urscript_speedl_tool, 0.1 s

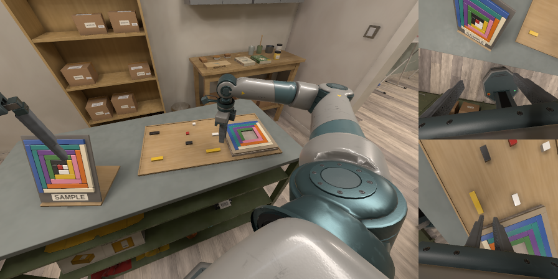R 65 509 537, 0 100 0, 33 0 94, 23. L -376 257 176, 0 100 0, 77 0 64, 128. Base. Head -40 44. Camera 1440, 0 69 72, 100 0 0

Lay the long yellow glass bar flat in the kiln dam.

speedl(in_tool([0.064, -0.059, 0.000, 0.00, 0.00, -0.65]), a=5) # right
rq_move(208) # right
speedl(in_tool([0.000, 0.000, 0.000, 0.00, 0.00, 0.00]), a=5) # left
rq_move(0) # left
set_base([0.000, 0.000, 0.00])
set_head([0.00, 0.00])
